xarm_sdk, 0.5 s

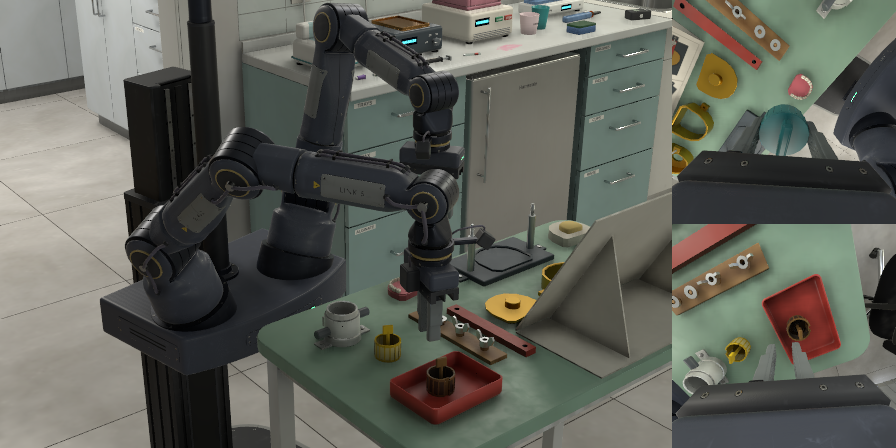R 612 -117 962, 0 0 -100, 87 -50 0, 23. L 409 153 1026, 0 0 -100, -93 -36 0, 61. Camera 1432 -1236 1742, -62 68 -40, 74 67 -1
right.set_servo_cartesian([611.6, -116.8, 962.0, 179.8, -0.1, 60.0])
right.set_gripper_position(176)
left.set_servo_cartesian([409.4, 153.2, 1025.5, 179.9, -0.1, -69.0])
left.set_gripper_position(468)

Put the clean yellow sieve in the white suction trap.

right.set_servo_cartesian([518.2, -96.0, 961.4, 179.9, 0.0, 49.5])
left.set_servo_cartesian([409.1, 152.9, 1025.8, 179.9, -0.1, -69.0])
left.set_gripper_position(369)
